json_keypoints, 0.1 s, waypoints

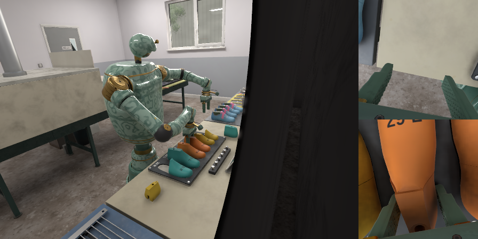R 339 36 32, 0 0 -100, -16 -99 0, 50. L 367 401 140, 0 0 -100, -21 -98 0, 73. Base. Camera 663 -981 625, -33 87 -37, 94 34 -6
{"right": {"points": [338.7, 36.3, 152.3, 344.8, 70.3, 32.2, 333.8, 1.4, 32.4]}, "left": {"points": [367.3, 400.9, 259.9, 357.2, 355.2, 140.1, 376.3, 445.9, 139.7]}, "base": [0.0, 0.0, 0.000]}

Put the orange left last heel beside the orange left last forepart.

{"right": {"points": [337.5, 35.9, 146.6, 343.7, 64.7, 26.5, 334.3, 5.6, 26.7]}, "left": {"points": [367.4, 400.4, 259.8, 357.2, 354.9, 139.9, 376.7, 445.6, 139.7]}, "base": [0.0, -0.1, 0.000]}
